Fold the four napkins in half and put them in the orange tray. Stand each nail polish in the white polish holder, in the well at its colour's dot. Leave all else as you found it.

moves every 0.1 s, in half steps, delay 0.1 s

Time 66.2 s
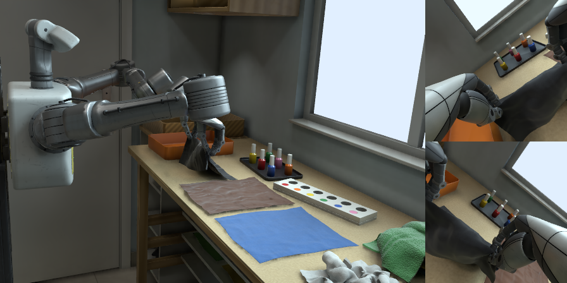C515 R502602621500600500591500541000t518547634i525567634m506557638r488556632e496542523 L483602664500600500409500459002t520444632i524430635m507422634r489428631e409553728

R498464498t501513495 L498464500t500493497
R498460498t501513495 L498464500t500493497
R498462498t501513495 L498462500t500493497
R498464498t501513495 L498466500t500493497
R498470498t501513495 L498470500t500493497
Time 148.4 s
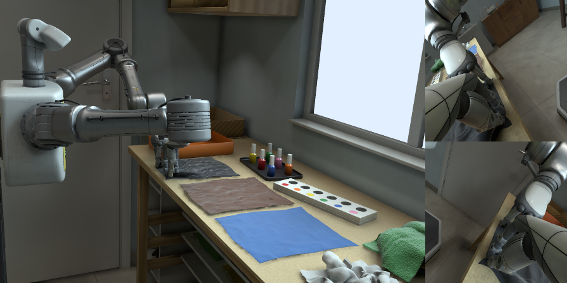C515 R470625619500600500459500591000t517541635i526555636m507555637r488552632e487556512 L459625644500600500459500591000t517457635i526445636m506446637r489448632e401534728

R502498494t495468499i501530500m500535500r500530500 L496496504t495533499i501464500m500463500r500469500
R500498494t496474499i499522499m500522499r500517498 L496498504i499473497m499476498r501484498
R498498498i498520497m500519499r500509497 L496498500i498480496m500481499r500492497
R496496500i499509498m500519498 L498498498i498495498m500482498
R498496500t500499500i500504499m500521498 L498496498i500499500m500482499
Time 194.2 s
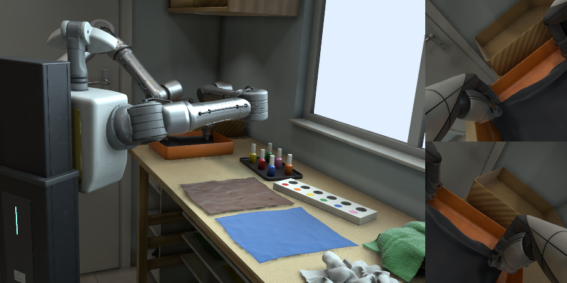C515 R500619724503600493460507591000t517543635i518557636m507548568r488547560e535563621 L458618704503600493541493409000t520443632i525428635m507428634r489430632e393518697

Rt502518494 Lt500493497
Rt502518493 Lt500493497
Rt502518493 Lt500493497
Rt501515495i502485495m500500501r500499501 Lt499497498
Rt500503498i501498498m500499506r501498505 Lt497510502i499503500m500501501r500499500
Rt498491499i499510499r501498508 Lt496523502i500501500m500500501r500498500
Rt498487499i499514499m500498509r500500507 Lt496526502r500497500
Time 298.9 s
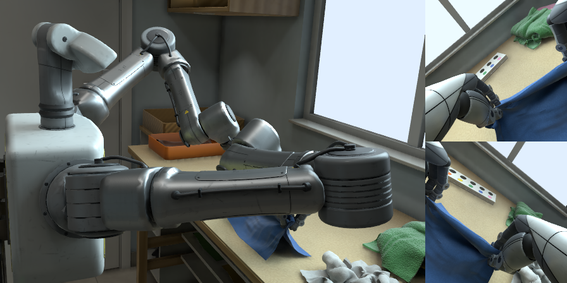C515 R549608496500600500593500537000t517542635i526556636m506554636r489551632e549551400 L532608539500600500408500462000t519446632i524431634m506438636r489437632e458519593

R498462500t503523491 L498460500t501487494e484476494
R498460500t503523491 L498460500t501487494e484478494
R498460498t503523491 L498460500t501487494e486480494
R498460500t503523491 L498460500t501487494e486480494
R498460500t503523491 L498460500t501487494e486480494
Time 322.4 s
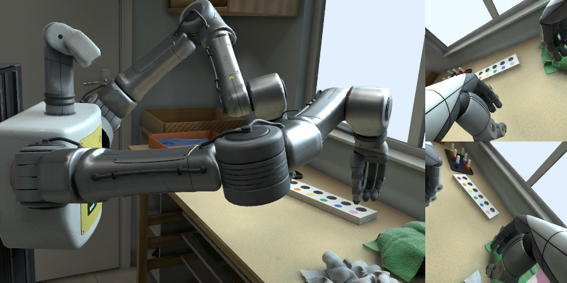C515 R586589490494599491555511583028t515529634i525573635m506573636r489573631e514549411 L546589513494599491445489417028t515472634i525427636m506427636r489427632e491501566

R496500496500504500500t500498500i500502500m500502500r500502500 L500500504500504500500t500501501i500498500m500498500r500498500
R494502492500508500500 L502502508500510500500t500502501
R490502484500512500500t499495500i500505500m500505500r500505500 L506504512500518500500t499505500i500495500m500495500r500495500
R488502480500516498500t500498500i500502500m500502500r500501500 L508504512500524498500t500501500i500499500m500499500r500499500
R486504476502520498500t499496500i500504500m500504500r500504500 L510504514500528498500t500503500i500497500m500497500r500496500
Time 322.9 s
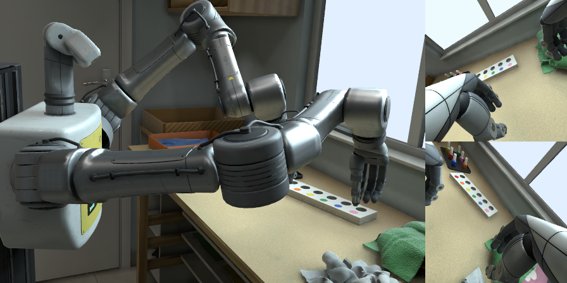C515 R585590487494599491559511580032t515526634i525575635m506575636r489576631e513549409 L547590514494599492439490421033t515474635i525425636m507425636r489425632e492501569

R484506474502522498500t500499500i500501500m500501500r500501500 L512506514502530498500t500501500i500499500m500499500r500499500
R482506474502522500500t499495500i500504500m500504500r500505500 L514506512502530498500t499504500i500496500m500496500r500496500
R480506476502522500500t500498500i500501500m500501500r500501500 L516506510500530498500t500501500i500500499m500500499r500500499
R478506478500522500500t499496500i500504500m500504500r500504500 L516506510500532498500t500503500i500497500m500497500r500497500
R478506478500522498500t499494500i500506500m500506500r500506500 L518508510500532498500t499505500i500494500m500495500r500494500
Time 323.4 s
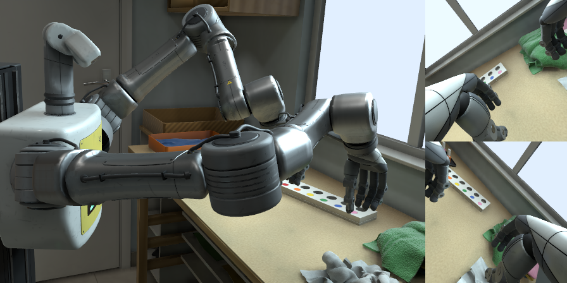C515 R581592480493600494575509566042t514521634i525580635m506580636r489581631e508549398 L551592517493600495419491442040t514477634i525422635m507421635r489421631e493505578

R478506478500522498500t499493500i500508500m500508500r500508500 L520506508500530498500t499508499i500491500m500491500r500491500e506516524
R478506478500522500500 L520506506500530498500t499507500
R476506478500524500500 L520506504500532498500
R474506484502524498500e486494480 L520506506500532498500
R474506488502522498500 L520506504500530498500
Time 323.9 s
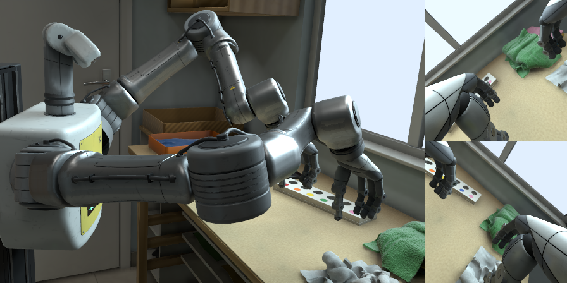C515 R576594475493600496586508551057t513515634i525588635m506588636r488588631e504549393 L556594518493600498407493464057t513486634i525413635m507413635r489412631e494508584

R472506490500522500500 L522506504498530498500
R472506490500522500500 L522508500498530498500
R472506490500522500500 L524508498500532498500
R474506490500522498500 L524506496500532498500
R474506490500522498500 L524506494500530498500
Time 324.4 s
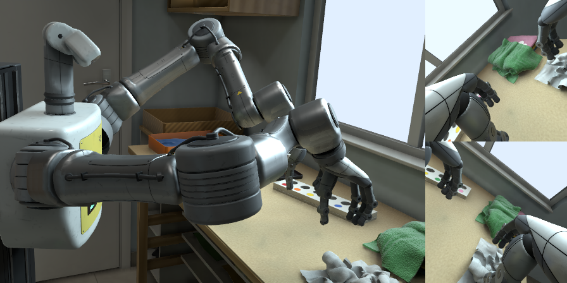C515 R569596472494600498594506533057t513515634i525588635m506588636r488588631e501547388 L563596518494600500401494492057t513486634i525413635m507412635r489412631e496513590

R474506494500522500500 L524504492498530498500e510520506
R474506494500522500500 L522506492498532498500e510520504
R474506496500522498500 L522506490498532498500
R474506498500522498500 L522506488498530498500
R474506502498524500500 L522506486498530498500
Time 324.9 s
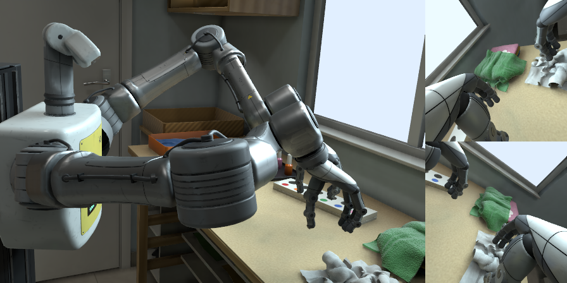C515 R563598470496600500599504511057t513515634i525588635m506588636r488588631e499548386 L570598516495600501403495523057t513486634i525413635m507412635r489412631e499519592

R474506504498524500500 L522506484500530498500
R476506506500522498500 L520506484500532498500
R476506506500522498500 L518506482498532498500
R478506506500522500500e512494518 L516506480498532498500e518522490
R478504510498522500500 L516508480498530498500e518522486
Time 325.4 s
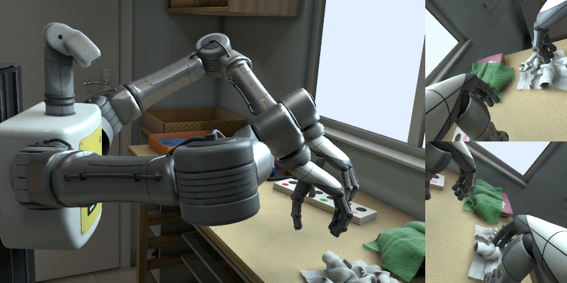C515 R557600471497600501600503492057t513515634i525588635m506588636r488588631e501548388 L575600512496600502411496546057t513486634i525413635m507412635r489412631e502523591

R480504510498522498500 L516506476498530498500
R480506510498522498500 L516506478498530498500
R482506512500522498500 L514506476498532498500
R484506512500522500500 L512506476498532498500
R486506514500522500500 L508506474498532498500
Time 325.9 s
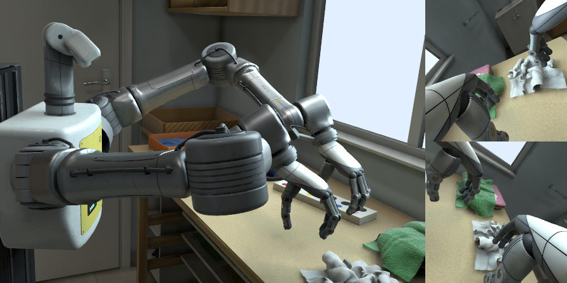C515 R552602473499600501596502471057t513515634i525588635m506588636r488588631e505546394 L580602505498600501430498571057t513486634i525413635m507412635r489412631e507531588

R488506516498524500500 L506506474498530498500
R488504518498522498500 L506504474498530498500
R490504518498522498500 L506504472498532498500
R490506516500522498500e518498538 L504506472500532498500
R492508514500522500500e514486538 L504508472500530500500
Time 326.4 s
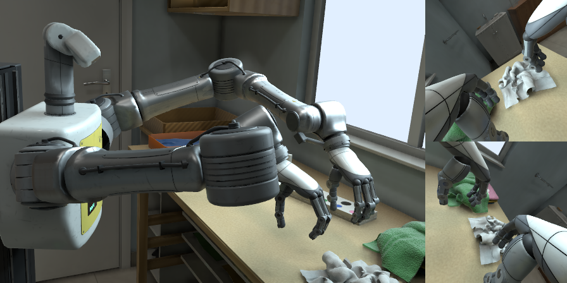C515 R550603477500600500589501454057t513515634i525588635m506588636r488588631e509546401 L582603499499600500450500586057t513486634i525413635m507412635r489412631e512540585

R494514506498518500500e508484526 L504514476500522500500
R498522498498510500500e504492514 L504524478498516500500
R500534490500504500500e502508500 L504536482
R504540486 L504540484
R504536486 L502536488
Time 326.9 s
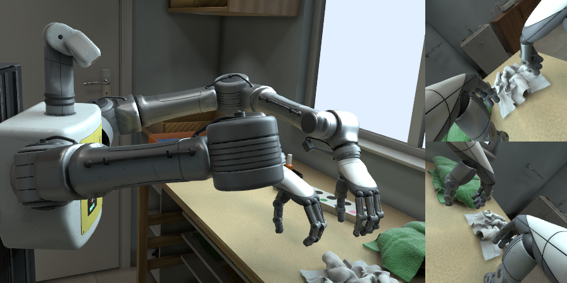C515 R550609478500600500582500443057t513515634i525588635m506588636r488588631e511544406 L584609492499600500466500594057t513486634i525413635m507412635r489412631e516549578

R502528488 L500526494e506514486
R500514494 L498512498500500498500
hold
hold
hold
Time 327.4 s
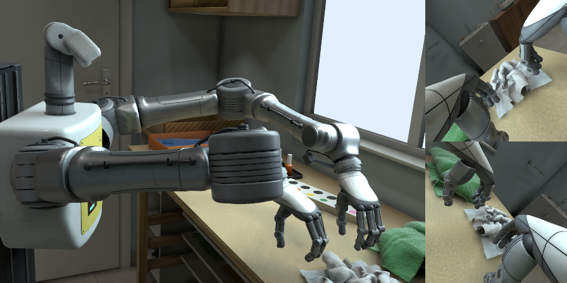C515 R551615475500600500582500443057t513515634i525588635m506588636r488588631e511548404 L585615490500600500466500594057t513486634i525413635m507412635r489412631e517551576

R498504500 L498506500
R500512498 L498514500
R500522496 L498524500
R502528496 L500528498
R502530498 L498530498
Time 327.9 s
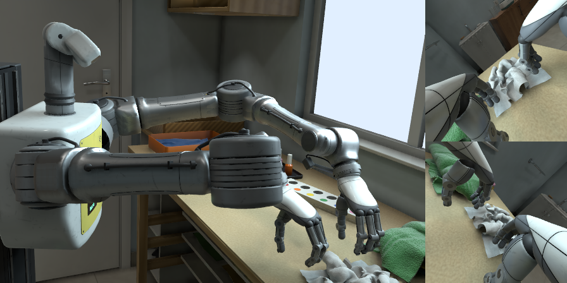C515 R551619474500600500582500443057t513515634i525588635m506588636r488588631e511551404 L585620490500600500466500594057t513486634i525413635m507412635r489412631e517554576

R500528498 L498526498
R500520498 L498520500
R500514498 L498514500
hold
hold
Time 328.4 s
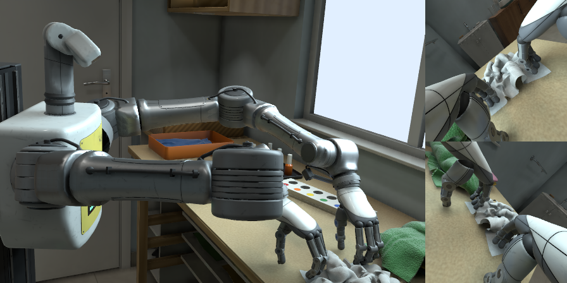C515 R552625474500600500582500443057t513515634i525588635m506588636r488588631e512554403 L585625490500600500466500594057t513486634i525413635m507412635r489412631e518557575

hold
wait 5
R498500500
L496500500
hold
L498500500
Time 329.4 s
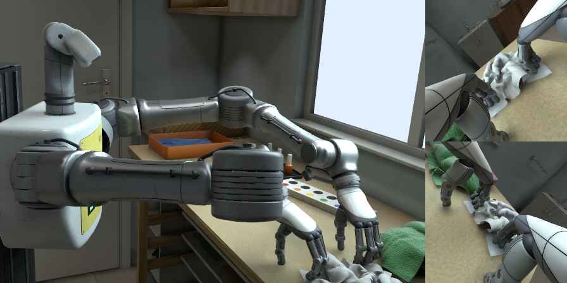C515 R552625474500600500582500443057t513515634i525588635m506588636r488588631e512554403 L585625490500600500466500594057t513486634i525413635m507412635r489412631e518557575

R498500502 L498500500
hold
L498500502
R498500500 L498500502
L496502502
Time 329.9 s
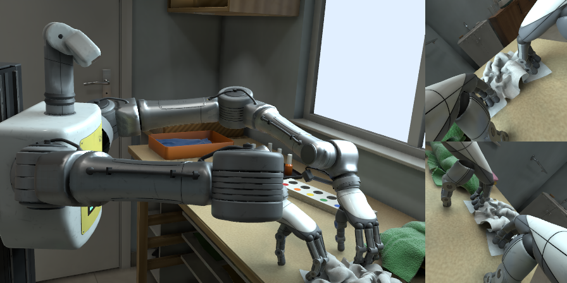C515 R552625474500600500582500443057t513515634i525588635m506588636r488588631e512555403 L585625490500600500466500594057t513486634i525413635m507412635r489412631e518557575

hold
R494500504 L496502506
R486500512 L494502514
R478500518 L492502524
R474500522 L492502532
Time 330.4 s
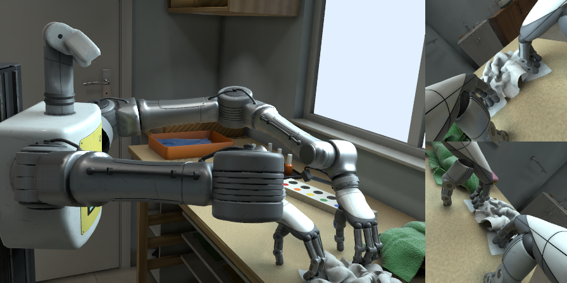C515 R550625475500600500582500443058t513515634i525588635m506589636r488588631e513555405 L584626492500600500466500594056t513485634i525412635m507412635r489412631e517557577

R472500524m500498499 L490502534t500502499
R472500524500502500500 L490504534m500501501
R470500526m500498500 L490504538
R468500528 L488504540
R468500532 L488504542m500504500
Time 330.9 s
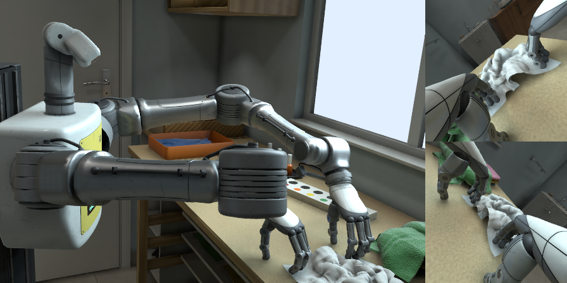C515 R543626481501600500582500442057t513514634i525588635m506588635r488588631e515556410 L582625500501600499466501594059t513486633i525412635m507409636r489412631e515557586

R466502532 L488504546t500500501
R466502534 L486504546m500505500
R464502536 L486502548m499505500
R464502538 L486502550m499505500
R464502538 L484504550
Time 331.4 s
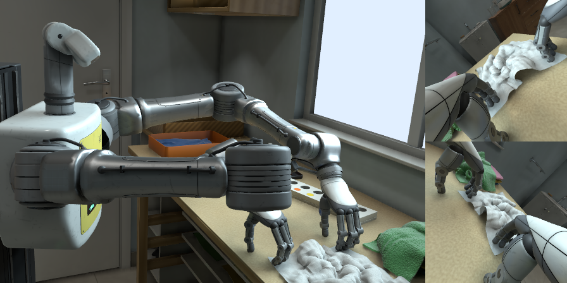C515 R534626490501600500581499442058t513514634i525588635m506589635r488588631e518556419 L580626511501600499466501594057t513486634i525412635m506413635r489412631e512557596

R462500540m501497500 L484504552m500503500
R462500542 L484504552
R464502544m500497500 L482502554
R464500544m500497500 L482502556m500501500
R464500542 L482502556
